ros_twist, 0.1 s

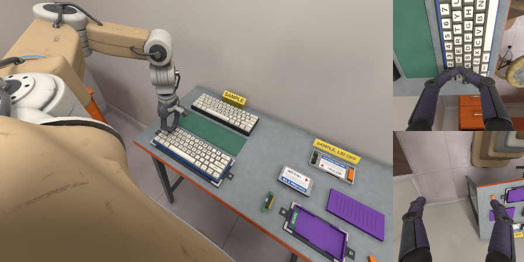R 328 -425 220, 0 0 -100, 0 100 0, 126, tips 0 -74 146, 0 74 147. L 295 449 57, 0 0 -100, -98 -22 0, 0, tips 0 8 147, 0 -5 146. Base. Head 48 50. Camera 69 58 568, 43 48 -77, 74 -67 0

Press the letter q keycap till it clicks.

right_twist: {linear: {x: -0.008, y: 0.000, z: 0.002}, angular: {x: 0.00, y: 0.00, z: 0.00}}
right_gripper: {position: 0.126}
right_thumb: {thumb_x: 0.000, thumb_y: 0.000, thumb_z: 0.000}
right_index: {index_x: 0.000, index_y: 0.000, index_z: 0.000}
left_twist: {linear: {x: 0.003, y: -0.075, z: 0.054}, angular: {x: 0.00, y: 0.00, z: 0.00}}
left_gripper: {position: 0.109}
left_thumb: {thumb_x: 0.000, thumb_y: 0.102, thumb_z: -0.024}
left_index: {index_x: 0.000, index_y: -0.104, index_z: -0.029}
cmd_vel: {linear: {x: 0.000, y: 0.000}, angular: {z: 0.00}}
head: {pan: 0.00, tilt: 0.00}
